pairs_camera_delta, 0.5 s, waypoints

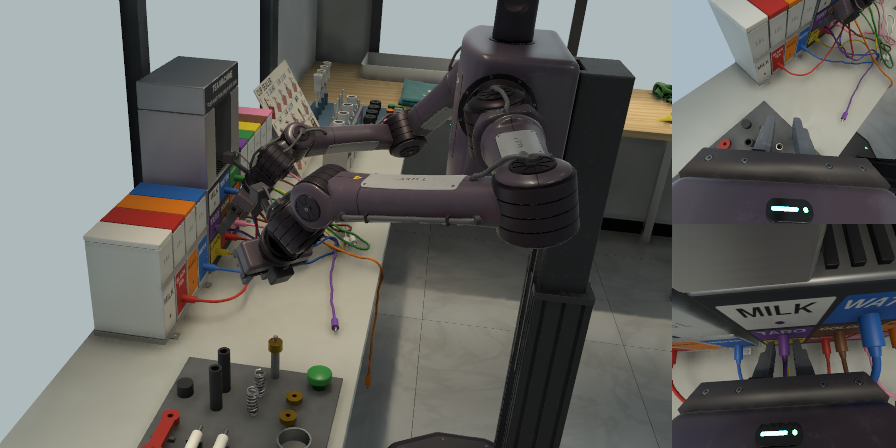R -258 4 1659, -61 67 42, 15 -43 89, 24. L -135 84 1199, -38 40 83, 85 -19 49, 24. Base. Camera 1620, 5 -90 -44

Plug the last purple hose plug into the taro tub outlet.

R: position x=+79 y=-44 z=-47 rotation rx=+0.5 ry=-9.2 rz=-4.4 | L: position x=+0 y=+0 z=+0
